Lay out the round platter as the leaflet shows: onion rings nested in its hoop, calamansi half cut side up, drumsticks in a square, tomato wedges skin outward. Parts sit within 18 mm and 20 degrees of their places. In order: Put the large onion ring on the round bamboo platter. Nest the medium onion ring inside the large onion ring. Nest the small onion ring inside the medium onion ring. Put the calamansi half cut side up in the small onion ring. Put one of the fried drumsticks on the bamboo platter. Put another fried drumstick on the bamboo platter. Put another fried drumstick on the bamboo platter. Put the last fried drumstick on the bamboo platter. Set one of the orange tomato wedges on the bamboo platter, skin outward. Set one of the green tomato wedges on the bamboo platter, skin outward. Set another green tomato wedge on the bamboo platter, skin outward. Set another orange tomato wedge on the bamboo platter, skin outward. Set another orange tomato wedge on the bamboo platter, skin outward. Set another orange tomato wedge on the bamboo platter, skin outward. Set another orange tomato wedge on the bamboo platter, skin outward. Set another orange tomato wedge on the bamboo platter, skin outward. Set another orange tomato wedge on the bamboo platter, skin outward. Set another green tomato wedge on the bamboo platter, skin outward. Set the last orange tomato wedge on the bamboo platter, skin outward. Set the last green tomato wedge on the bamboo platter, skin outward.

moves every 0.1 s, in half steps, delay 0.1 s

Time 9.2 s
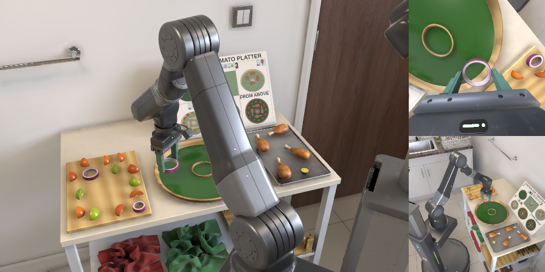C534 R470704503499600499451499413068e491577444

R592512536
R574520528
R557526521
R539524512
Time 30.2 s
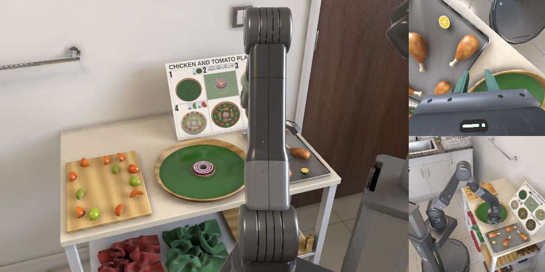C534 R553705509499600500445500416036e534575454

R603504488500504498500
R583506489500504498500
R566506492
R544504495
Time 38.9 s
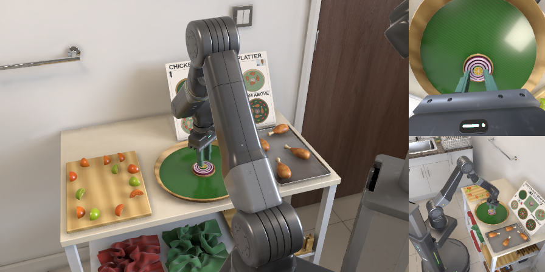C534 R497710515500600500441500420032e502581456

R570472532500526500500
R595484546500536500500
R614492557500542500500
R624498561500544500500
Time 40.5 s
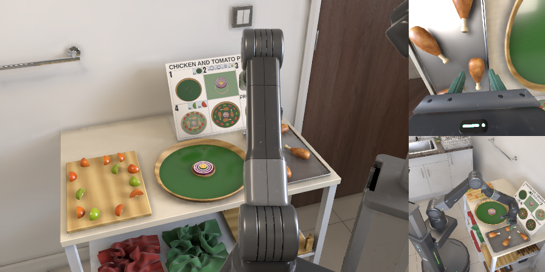C534 R551708544500600500403500476054e532593473

hold
hold
hold
R498498498
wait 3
R500518498500502500500
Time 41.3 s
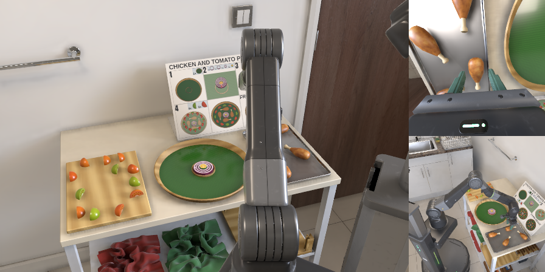C534 R551707544500600500403500476054e532593473

R500536498500504500500
R500540498
R500532498502502500483
R500518498
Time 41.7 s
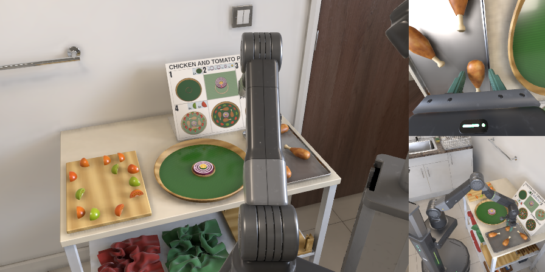C534 R551714544500600500402500478054e532596475

R500508496
hold
R500500498
hold
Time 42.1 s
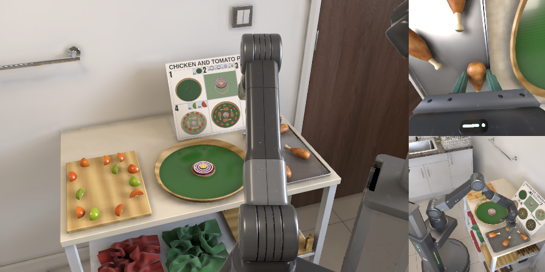C534 R551716544500600500402500478041e532597476

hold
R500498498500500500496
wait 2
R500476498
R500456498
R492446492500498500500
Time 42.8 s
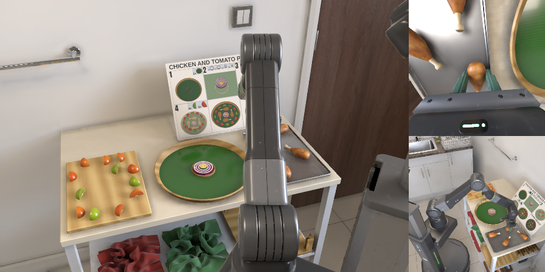C534 R551715544500600500402500478040e532596475

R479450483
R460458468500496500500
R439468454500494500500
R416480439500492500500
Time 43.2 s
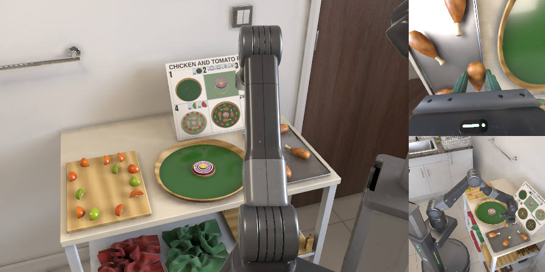C534 R547705541500600500403500477040e530589469

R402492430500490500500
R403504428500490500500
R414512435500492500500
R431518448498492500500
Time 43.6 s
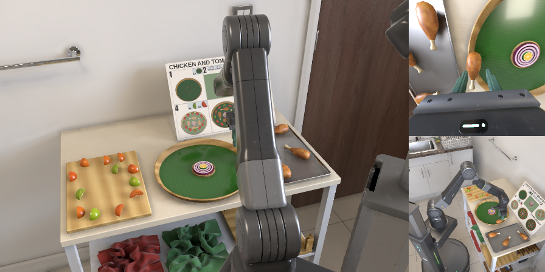C534 R528703527500600501405500470037e520580460

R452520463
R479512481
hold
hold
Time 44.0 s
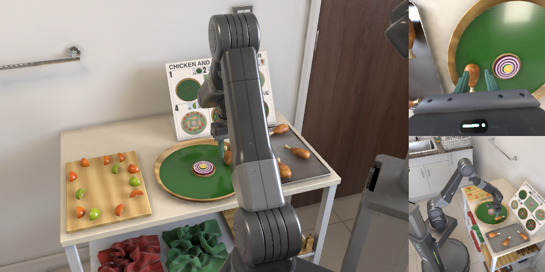C534 R517707519501600500406501467036e514579457

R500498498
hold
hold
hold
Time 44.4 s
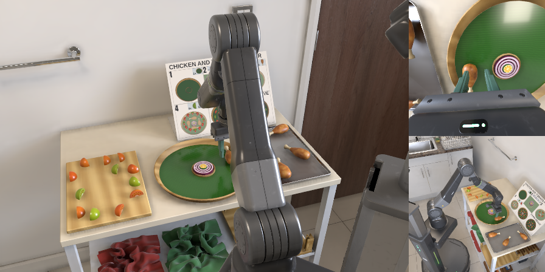C534 R517707519500600500406500467036e514579457

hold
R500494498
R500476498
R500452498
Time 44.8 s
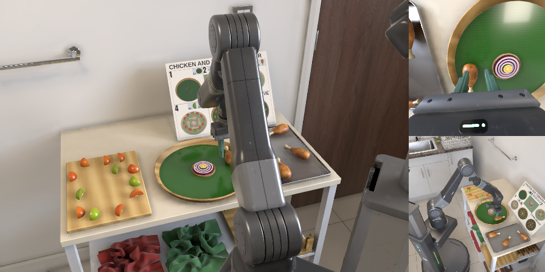C534 R517706519500600500406500467036e514579457

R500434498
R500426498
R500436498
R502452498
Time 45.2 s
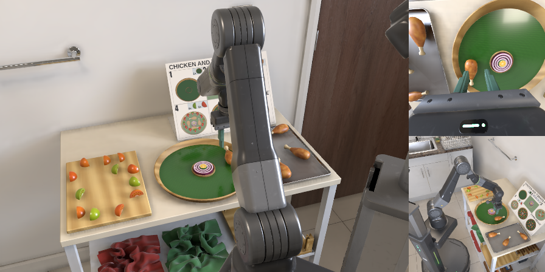C534 R517694519500600500406500467036e516573450

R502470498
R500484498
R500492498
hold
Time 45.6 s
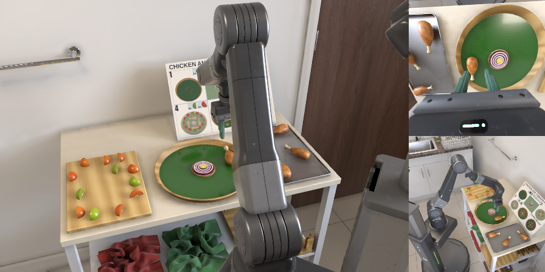C534 R517687519500600500406500467036e517571446

hold
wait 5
R502512500502502502517
R506526506502504502500
R511546513500508500500
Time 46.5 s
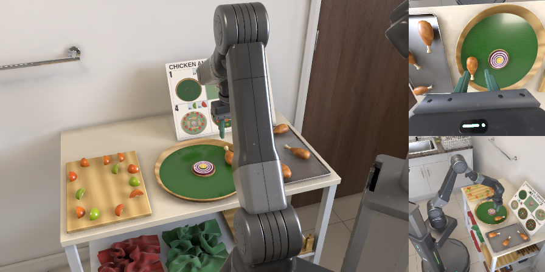C534 R517688519500600500405500467036e517571447

R511562517500512500500
R511568517500512500500
R511562515500510500500
R509544509500508500500
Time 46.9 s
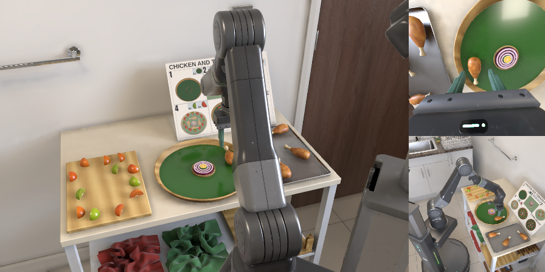C534 R519700523500600500403499474053e516577456

R506528506502506500500
R502514502
R502506500
hold
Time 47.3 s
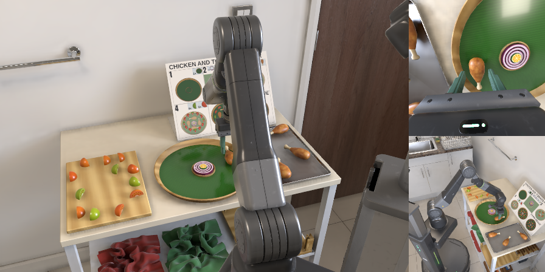C534 R521707525500600500402500479053e516581461

hold
hold
R500516496500498500500
R500534494500496500500
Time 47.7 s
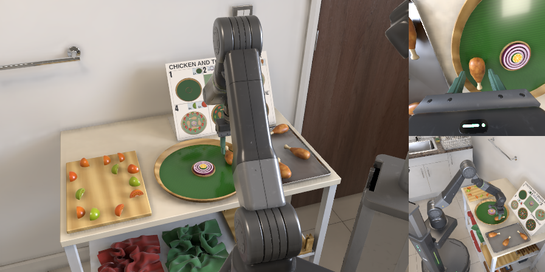C534 R521708525500600500402500479053e516582461

R500540496500496500500
R500530498500498500483
R500518498
R500508498
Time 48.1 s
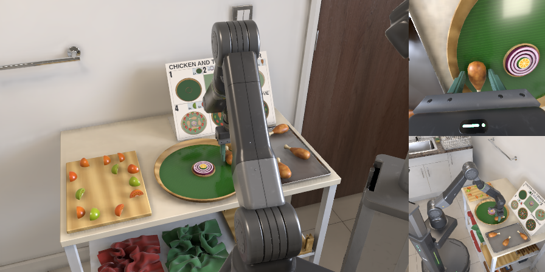C534 R521716525500600500403500476052e515585465

hold
hold
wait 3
R500480498
R500458496
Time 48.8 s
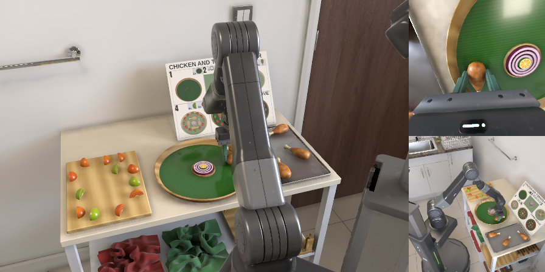C534 R521716524500600500403500476040e515586465

R496446492500498500500
R491452487500496500500
R483464481500492500500
R478480473500490500500
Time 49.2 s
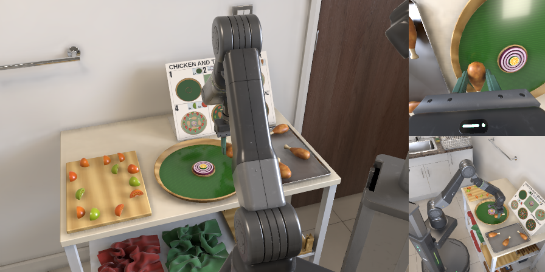C534 R519706523500600500403500474040e516581460

R476502471500490500500
R478516475500490500500
R485520483500492500500
R491516487
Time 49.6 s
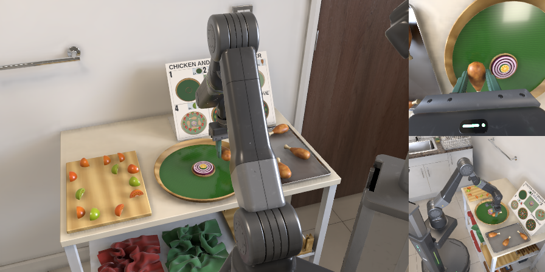C534 R515707518500600500406500467040e513578457

R496508492500498500500
R498502496
hold
hold
R500510498
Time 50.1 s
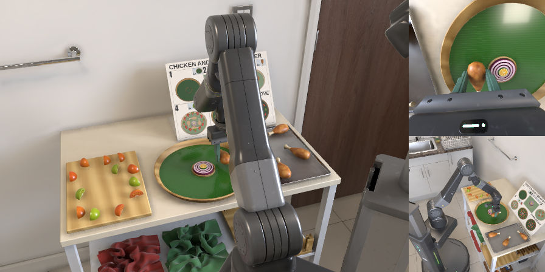C534 R514709517500600500406500466040e512579457

R500524498
R500530498
R500526498502500500510
R502516498
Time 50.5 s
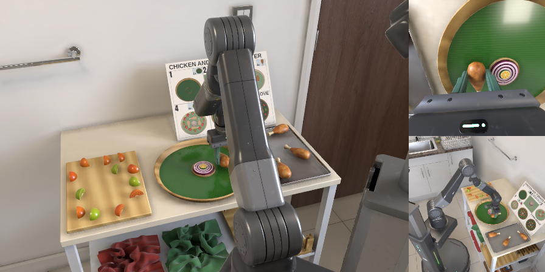C534 R514713517500600500406500466040e511582460

R502508496
hold
R500500498
hold
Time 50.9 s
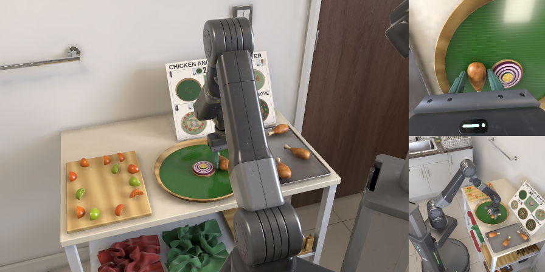C534 R514716517500600500406500466050e511583461

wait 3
R500476498
R502456498
R510454495
R522466493500502500504
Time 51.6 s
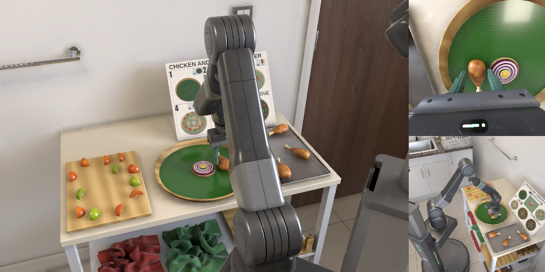C534 R514710517500600501406500466050e512580459

R541476487500504500500
R561482482500506500500
R585488477500510500500
R603494474500512500500
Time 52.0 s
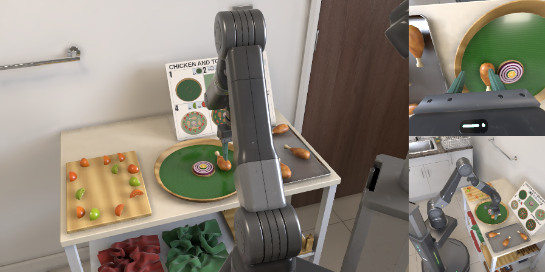C534 R524706514500600500405500469054e517576455

R611498473500512500500
R609500473500512500500
R599500474500512498500
R587502477500510498500
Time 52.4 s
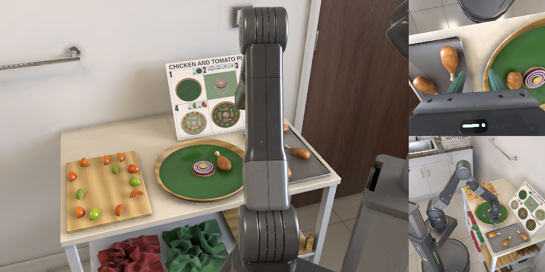C534 R548706509499600500402499478054e529575454

R571504482500508500500
R555508485500506500500
R535506490500504498500
R522504493
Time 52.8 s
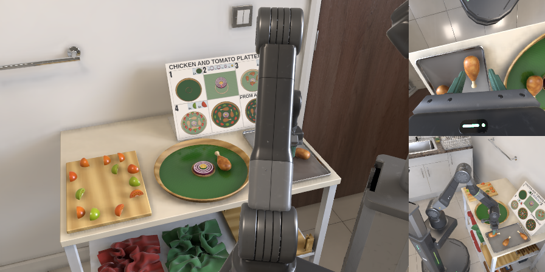C534 R562707506499600500401499483054e538575454

R512502495
hold
hold
hold
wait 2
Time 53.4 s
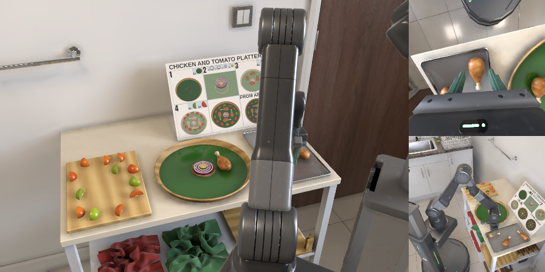C534 R564707505500600500401500484054e540575454

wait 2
R500518500
R500538500
R500542500
R500530498500502500483
R500518498
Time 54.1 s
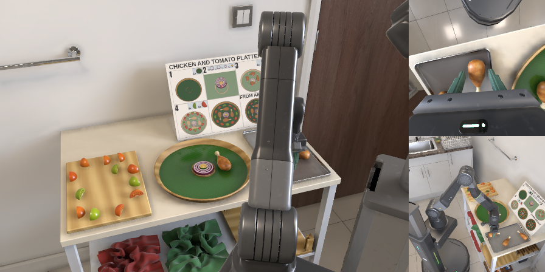C534 R564714506500600500401500484054e540579458

R500508498
hold
hold
hold
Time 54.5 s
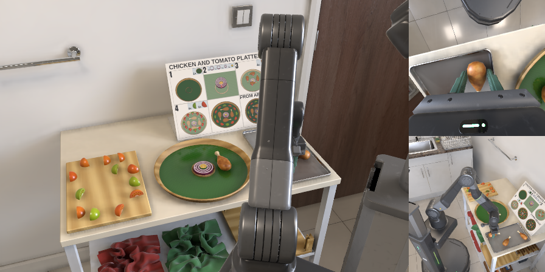C534 R564716506500600500401500485042e541580460

hold
hold
R498500498500500500496
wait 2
R500478498
R498456498
R490446497500504500500
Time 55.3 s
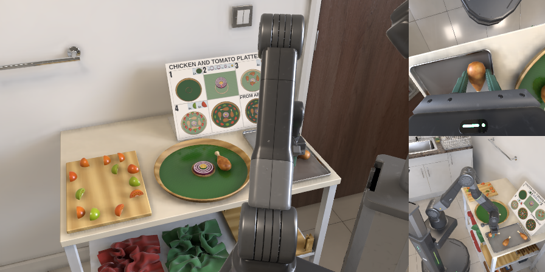C534 R564715506500600500401500485040e540580459

R478450495500512500500
R455460493500526500500
R431470490500540500500
R407482488500554500500
